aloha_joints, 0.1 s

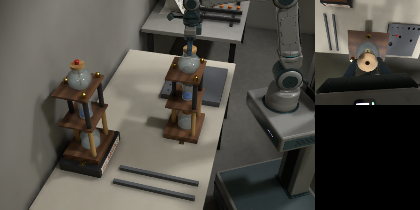R joints 17 7 -5 97 1 77 0, 461 -157 437, 0 0 -100, -37 -93 0, 57. Torso joints 533. Base. Camera 944 1205 1325, -18 -75 -64, -97 25 -2
[0.291, 0.114, -0.090, 1.685, 0.011, 1.341, -0.008, 0.52, 0.533, 0.000, 0.000, 0.000]

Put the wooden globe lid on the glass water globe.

[0.291, 0.116, -0.091, 1.697, 0.012, 1.326, -0.009, 0.43, 0.533, 0.000, 0.000, 0.000]
